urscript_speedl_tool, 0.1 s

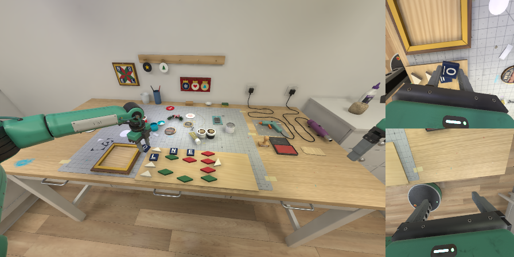R 536 296 249, 0 100 0, 100 0 -3, 110. L -254 488 478, 0 100 0, 39 0 92, 41. Base. Camera 558, 0 61 79, 100 0 0

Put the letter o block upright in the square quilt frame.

speedl(in_tool([0.000, 0.000, 0.000, 0.00, 0.00, 0.00]), a=5) # right
rq_move(0) # right
speedl(in_tool([0.227, 0.005, 0.045, -0.03, -0.01, -0.73]), a=5) # left
rq_move(172) # left
set_base([0.000, 0.000, 0.00])
